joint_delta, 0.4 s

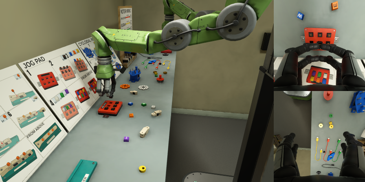R joints 47 -12 85 40 119 149 65, 376 -513 206, 0 0 -100, 99 12 0, 126, tips 18 -74 147, 18 74 147, -18 74 147, -18 -74 147. L joints -14 25 37 29 37 -112 -39, 607 63 72, -1 0 -100, -1 100 0, 0, tips 18 9 131, 18 -8 131, -18 -6 130, -18 6 130. Torso joints 786. Base. Camera 313 840 445, 18 -90 -40, -98 -20 -1

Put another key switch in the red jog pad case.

R501499501500500501499500i500500500m500500500 L503577399466458585455499t500491494i500513491m500510493r500490493 B500500500
